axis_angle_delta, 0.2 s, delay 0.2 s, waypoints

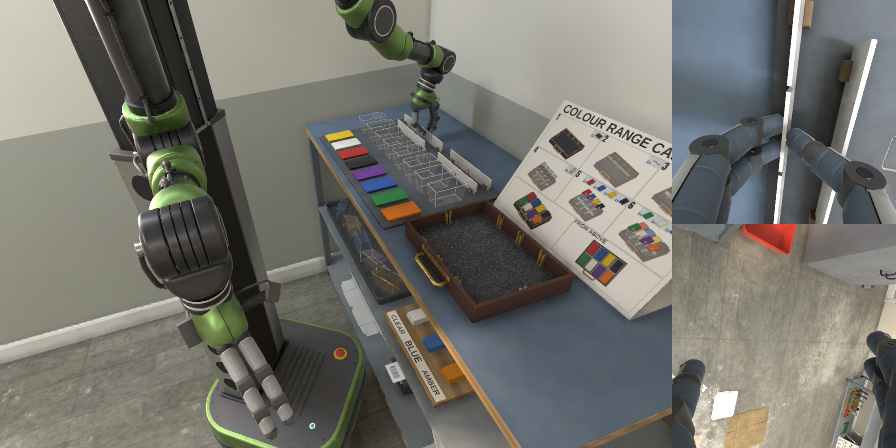R 294 -426 174, 46 -32 -83, 69 -46 56, 126, tips 0 -75 146, 12 74 147, -12 74 147. L 337 684 44, 13 9 -99, -79 -59 -16, 0, tips 0 10 146, 12 -8 148, -12 -8 148. Base. Camera 513 -628 643, -31 73 -60, 94 33 -9

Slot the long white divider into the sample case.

right position: 0.0 0.0 0.0; rotation: 0.99 0.15 -0.04 0.1; index: 0.0 0.0 0.0; middle: 0.0 0.0 0.0
left position: -0.2 -0.1 7.4; rotation: 0.62 -0.78 0.02 6.9; gripper: 0.0; thumb: 0.0 -2.3 -1.5; index: 0.0 1.9 -1.1; middle: 0.0 1.9 -1.1
base: 0.0 0.0 0.0
